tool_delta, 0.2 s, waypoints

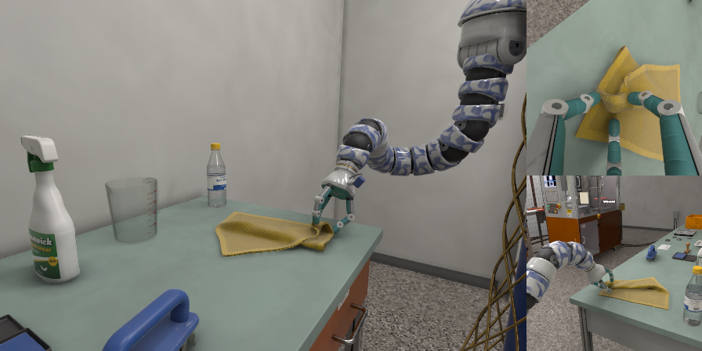R 155 275 748, -44 80 -41, -88 -30 37, 46, tips 0 -31 147, 26 15 147, -27 15 146. Camera 1156, 0 19 98, 100 0 0

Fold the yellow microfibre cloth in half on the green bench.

R500500499501495500499t500500500i500500500m501499500
